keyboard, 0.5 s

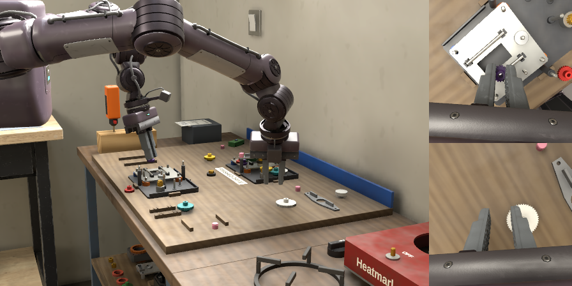R 139 408 1314, 3 94 34, 100 0 -10, 23. L -175 396 1501, 24 97 -9, -38 0 -93, 11. Base. Camera 487, 0 24 97, 100 1 0

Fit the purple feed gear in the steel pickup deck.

R> d26 f2 s17 e1 L> a14 f6 s29 x10
